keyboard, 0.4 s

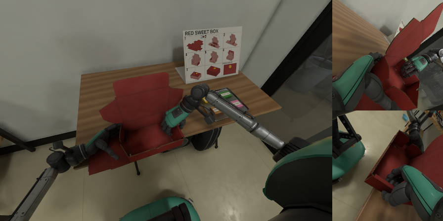R 71 514 306, 13 99 6, -93 14 -35, 23, tips 16 34 123, 21 72 125, 4 73 124, -12 76 121, -28 74 109. L -145 497 248, 99 10 -4, -4 -3 -100, 96, tips 15 28 114, 21 -122 114, 4 -123 115, -13 -123 111, -29 -121 88. Base. Head -20 41. Camera 1246, 4 77 63, 100 -6 0

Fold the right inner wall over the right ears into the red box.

R> d4 r1 w2 k4 j11 x19 thumb 0 4 -3 index 0 -4 -1 middle 0 -2 -1 ring 0 -4 0
